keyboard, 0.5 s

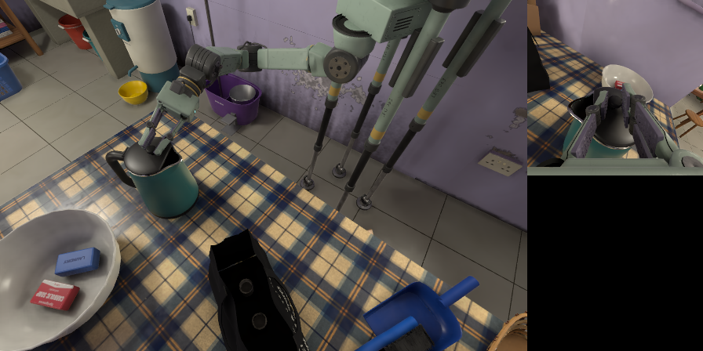R -257 444 393, -42 31 -85, -87 -39 29, 21. Camera 675, 0 82 57, 100 0 0

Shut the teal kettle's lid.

> z10
